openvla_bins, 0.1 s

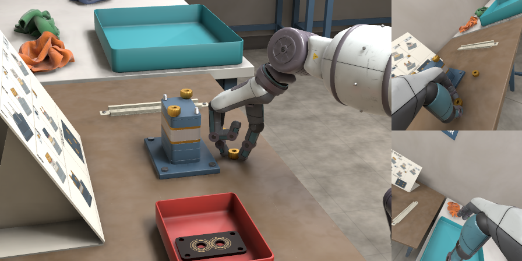R 56 -595 1699, -1 92 40, -99 4 -12, 119, tips 21 -14 152, 30 130 154, 6 130 155. L 78 38 1314, -1 92 40, 94 14 -30, 7, tips 21 -39 153, 23 -79 155, 9 -54 87. Camera 585, 1 -92 -40

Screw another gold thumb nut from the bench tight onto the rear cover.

128 128 128 128 128 128 255 128 128 128 128 128 128 128 128 128 128 128 128 128 128 128 0 128 128 128 128 128 128 128 128 127
